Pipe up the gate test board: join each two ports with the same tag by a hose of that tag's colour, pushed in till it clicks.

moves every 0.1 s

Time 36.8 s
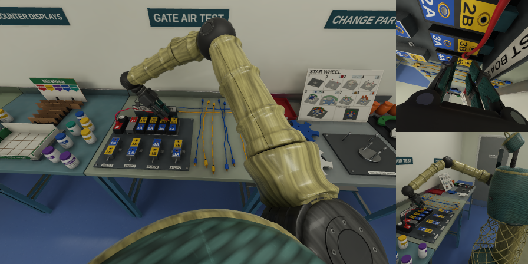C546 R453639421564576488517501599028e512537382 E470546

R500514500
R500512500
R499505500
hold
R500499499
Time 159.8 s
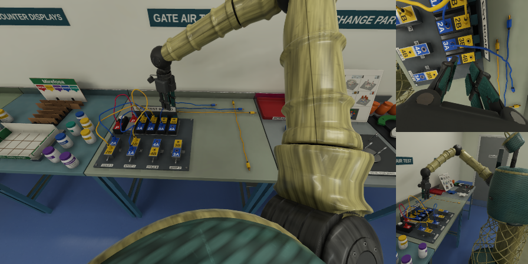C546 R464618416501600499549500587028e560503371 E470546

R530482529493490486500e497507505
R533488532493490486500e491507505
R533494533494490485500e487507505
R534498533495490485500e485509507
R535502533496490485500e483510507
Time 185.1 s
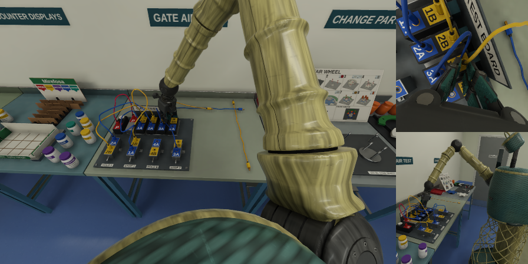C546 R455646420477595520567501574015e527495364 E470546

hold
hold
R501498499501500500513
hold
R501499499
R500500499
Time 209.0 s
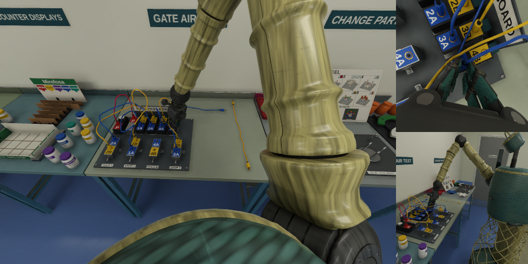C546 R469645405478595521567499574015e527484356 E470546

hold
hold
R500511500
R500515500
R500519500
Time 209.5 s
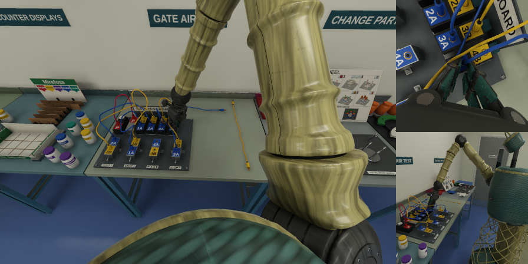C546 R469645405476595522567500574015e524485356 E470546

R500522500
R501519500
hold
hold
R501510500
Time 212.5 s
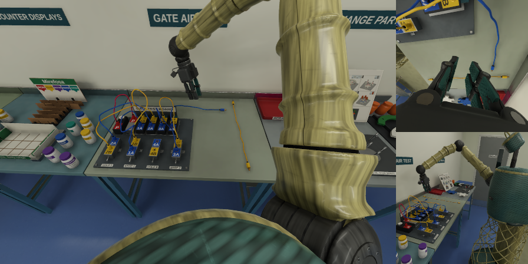C546 R498613429533593485542500591028e549494365 E470546

R538510529493492483500
R538515529494492483500
R537518528495492482500e475527517
R536522527495492482500
R534525526495492483500
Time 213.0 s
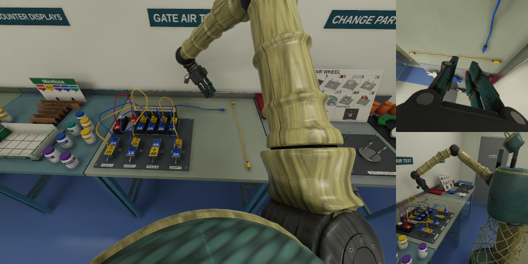C546 R517620443559578481530500595028e537507374 E470546

R532528525496492482500
R530531523497492482500
R526534519497492482500e472543515
R522536516498492482500e473545513
R517537513499492483500e472544510
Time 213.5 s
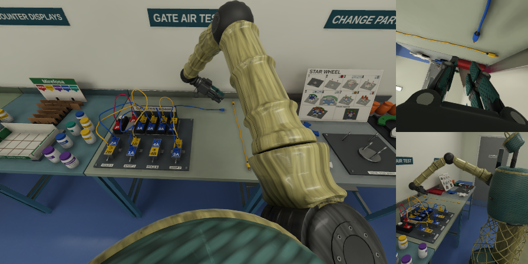C546 R534638457585551486516500599028e523529382 E470546

R511535509499492485500e473542508
R505527504499494489500
R501519501499496492500
R500509500
hold
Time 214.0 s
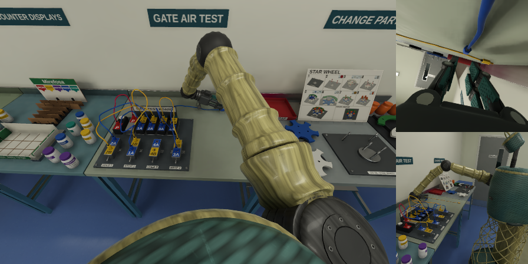C546 R538651459594534492508501600028e513545384 E470546

hold
hold
hold
R500507498500498500500
R500512497500497500500
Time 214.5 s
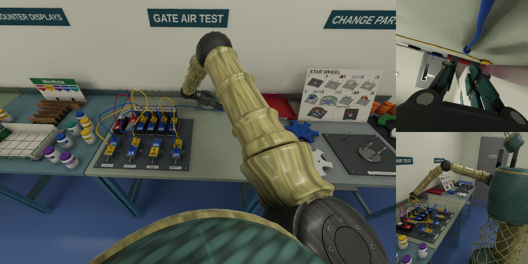C546 R538652459594534493507500600028e513545384 E470546

R500513498
R499511499
R499507499
R500502500
R500500500
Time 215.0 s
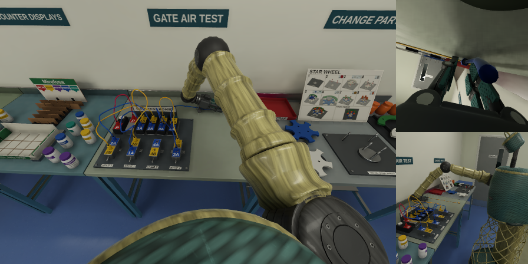C546 R538657459594534495505501600028e511549385 E470546

hold
R499500499501500500472
hold
R500499500500500500500
hold
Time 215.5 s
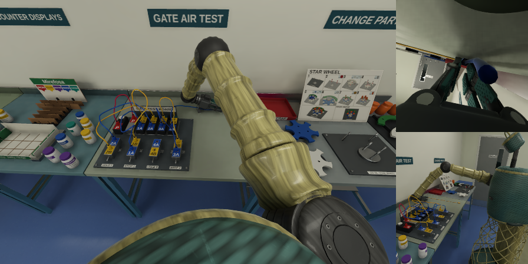C546 R538658459594534495505500600015e511549385 E470546

hold
hold
R499489498500500502500
R499476498500500505500e513472497
R497464496501500508500e519458494
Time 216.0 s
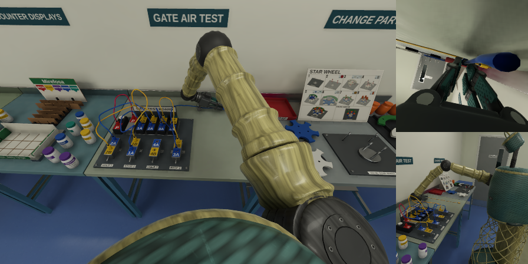C546 R538653458593537496504500600015e514542384 E470546

R494457492501500509500e520451490
R488453488500500510500e520446485
R483452484500501511500e521447483
R479454481500501512500e521449481
R476457478500500512500e520454480
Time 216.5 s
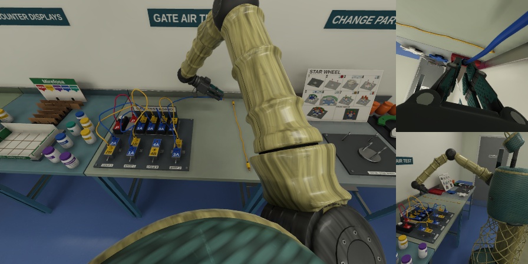C546 R530628452583555497504500600015e525514376 E470546

R473461475500500512500e519458479
R470464473500501512500e518462479
R468466472500501512500e517466480
R467469470500501511500e516470480
R465472469500501512500e515473480
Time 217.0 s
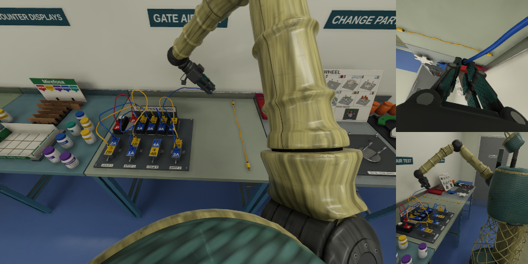C546 R514609437569572498504499600015e534493364 E470546

R464474469500500512500e514476481
R463475468500500512500e514478482
R462477467500500512500e513481483
R462479466500501512500e513483485
R462481466500501512500
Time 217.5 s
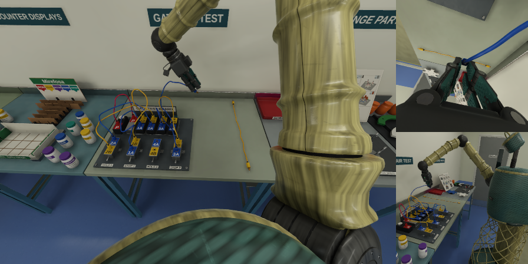C546 R496596421553585499503499600015e542481354 E470546

R461482467499500513500
R460483466499500514500e513489488
R460485465500500514500e514491489
R460487465500500515500e514492490
R459492464500500516500e514494493
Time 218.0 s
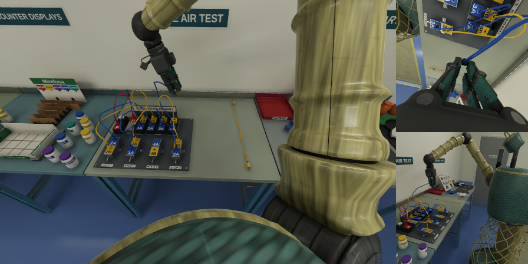C546 R473586401529596500503499600015e547474346 E470546

R459500465500500517500e514497497
R464517469500500518500e513504504
R470532474500500518500e512510511
R479544482500500517500
R486550489500500516500
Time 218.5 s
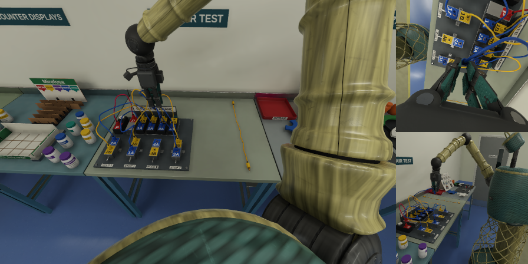C546 R456595386501600502503498600015e552476349 E470546

R492553493500500514500
R495554495500500513500e501523522
R497555497500500512500e499524523
R499554499500500511500e494523521
R500549500500500509500e491520518
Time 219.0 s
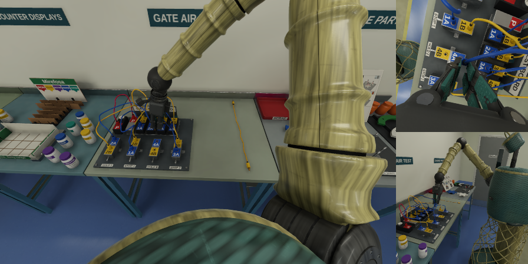C546 R453626383475597501503499600015e551487360 E470546

R501541500501500507500e489517515
R501530500501500505500e490512510
R500520500500500504500e492508506
R500510500e495504503
Re498501501
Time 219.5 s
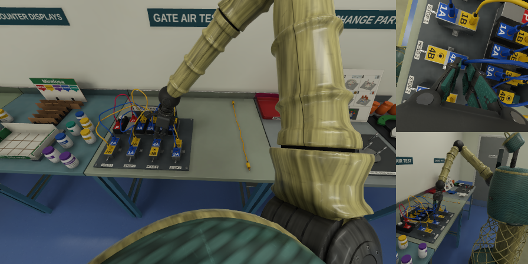C546 R453641383466594502503499600015e547493365 E470546

hold
hold
R500500500
hold
hold
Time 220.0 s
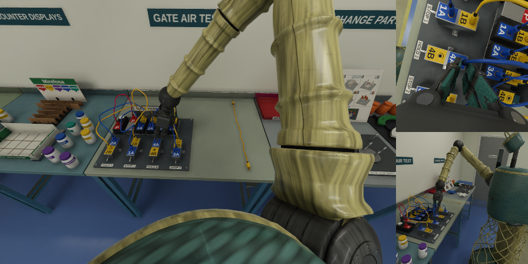C546 R453641383467594502503499600015e547493365 E470546

hold
hold
R500500499
R500503497
R499507496500500501500
R499508497
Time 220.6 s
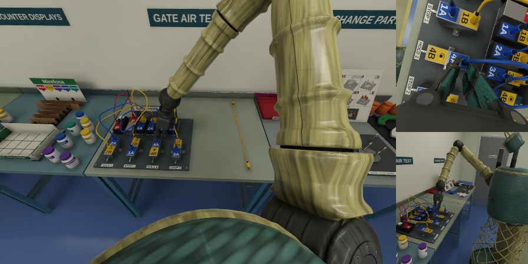C546 R453642382466594502504500600015e545494365 E470546

R500506499
R500506500
R500506500
R500507500
R500508500
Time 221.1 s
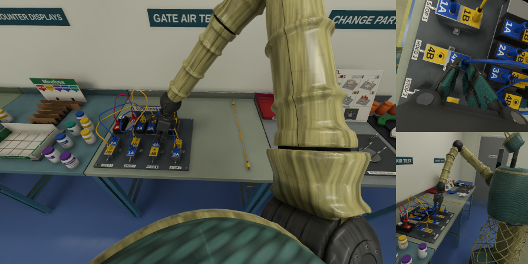C546 R453646382465594502504499600015e543495366 E470546

R499507500
hold
hold
R500509499
R500514499
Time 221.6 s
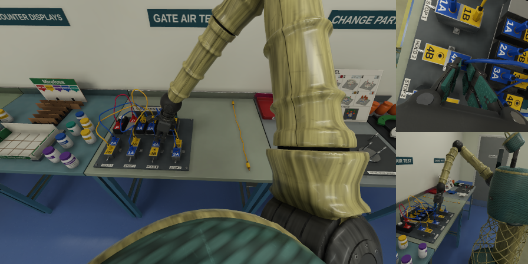C546 R453647382464593502504499600015e542495366 E470546

R500518499
R500518499
R500519499
hold
hold
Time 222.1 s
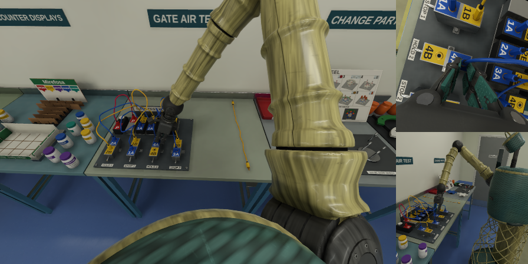C546 R453648382462592503504499600015e540495367 E470546

hold
R500509499
R500502499
R500499499e501500501
R500497499e502500501
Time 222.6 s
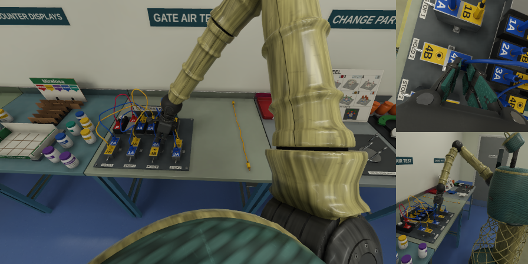C546 R453648382465594502504499600015e541495366 E470546

Re501499500
hold
hold
R500498499500500500513
R500499499
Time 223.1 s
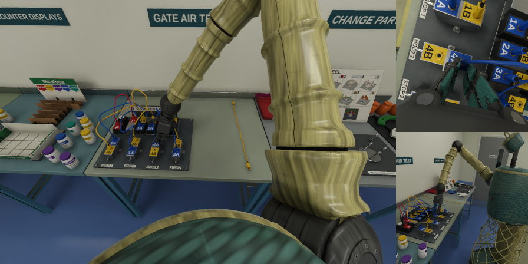C546 R453648382466594502504500600026e541495366 E470546

hold
hold
R500497500
R500491499
R500484499500502498500
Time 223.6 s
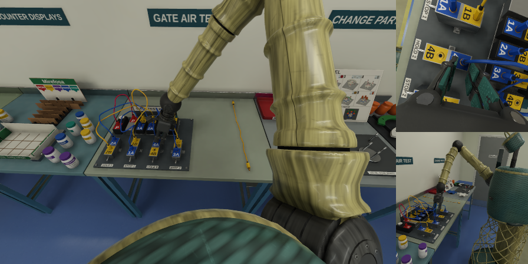C546 R453645381466594502504500600028e542495366 E470546

R500477499500504496500
R498467498500506494500
R498458497499507492500e507476480
R500452497498509490500e509476478
R501449498498510490500e506475475
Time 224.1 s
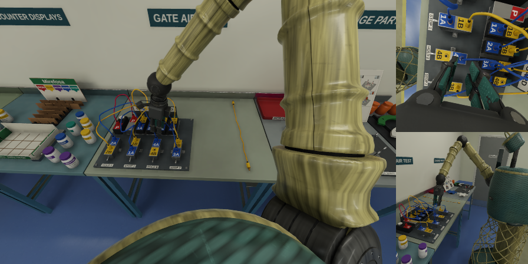C546 R453624381480598504518500598028e545482356 E470546

R502448497498510489500e503475474
R503448496497511488500
R507450496496512488500
R511453495495512487500
R516460495494512487500
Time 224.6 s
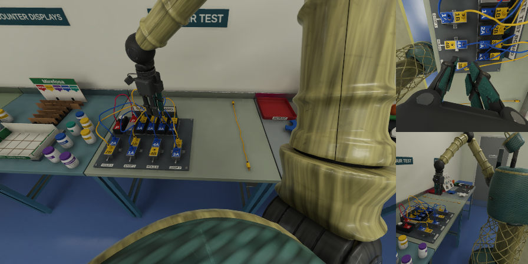C546 R457597379502600499538500592028e546469341 E470546

R520468493494513488500e500488485
R527479492494513488500e502492489
R532488492493512487500
R536496491492512488500
R539503490492513489500
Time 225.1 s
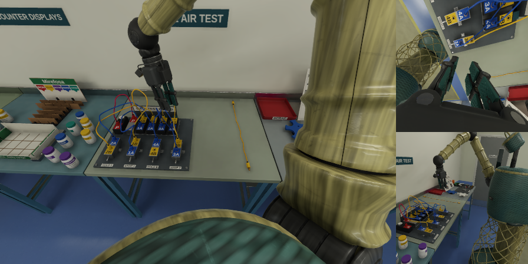C546 R472588374520597486557500582028e548465335 E470546

R542508490491513489500
R545510490491513489500
R547513489490513489500e513506507
R548515489490512490500e516508510
R549517489490512491500e517508510
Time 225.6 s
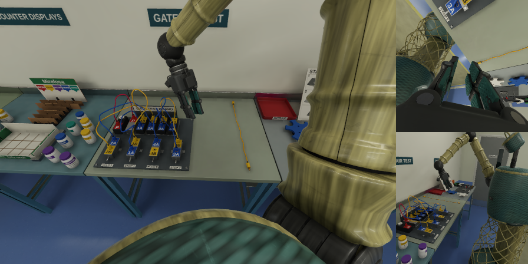C546 R499595368532586461577500564028e554467337 E470546

R549517489490512492500e517509510
R548518489489512492500e518512512
R548520489489512492500e518514514
R548522491489511493500
R547524491489511494500
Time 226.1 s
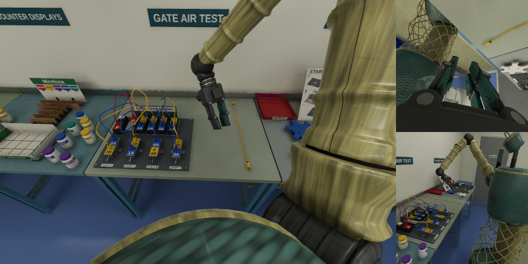C546 R525605362531572438589501545028e565473343 E470546

R545526490489511494500
R543528491489511495500e520524520
R541530492489511495500e522528523
R540533492489511496500
R536536493488511497500
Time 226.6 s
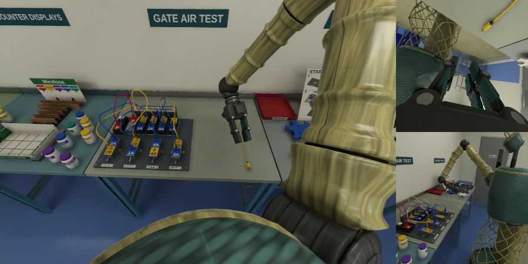C546 R546620358522556420596500527028e577487354 E470546

R532538494488511497500
R528541495489510497500e516544527
R523543496489510498500e517549527
R516541498490509499500
R510535499492508499500
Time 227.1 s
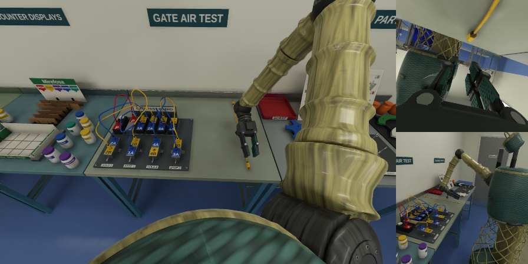C546 R561644356505534406600500505028e585512369 E470546

R504525499495506500500
R501516499497504500500
R500508499
hold
hold
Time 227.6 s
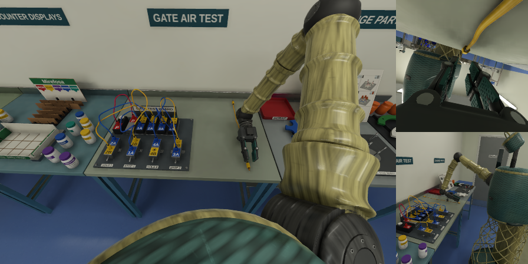C546 R562651356500530405600500500028e586521374 E470546

hold
hold
hold
R498506499499501500500
R496512499e501514506
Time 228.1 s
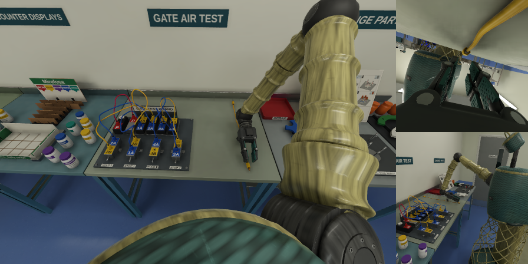C546 R561652356500529404600500500028e586522375 E470546

R497513499
R499511499
R500507499
R499503499
R499500500500500500500
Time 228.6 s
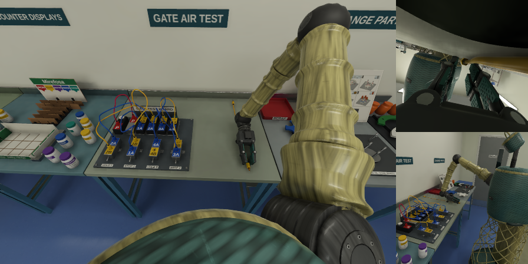C546 R561657356500529404600500500028e586527377 E470546

hold
hold
R500500499500500500472
hold
hold
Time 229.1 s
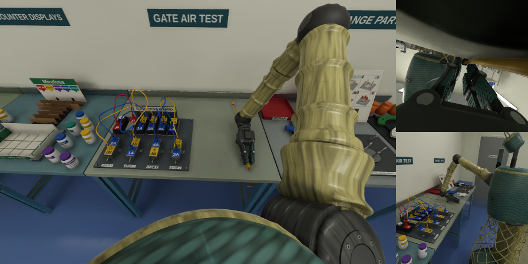C546 R561657356500529404600500500015e586528377 E470546

hold
hold
hold
R495489498502499500500
R489478497505497500500
R484467497508496500500
